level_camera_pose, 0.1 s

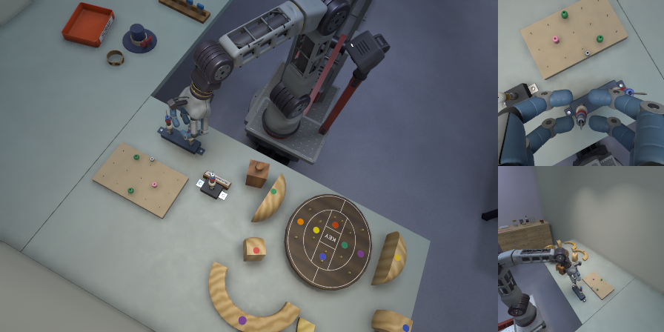R -88 848 488, -31 92 -23, -60 0 80, 17, tips 18 -16 130, 18 16 130, -18 17 131, -18 -17 130. Base. Camera 1781, 11 91 41, 99 -12 0
R478712372469592477440500580017t500500500i500500500m500500500r500500500 B500500500

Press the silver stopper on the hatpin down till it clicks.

R478712372469592477440500580016t500501500
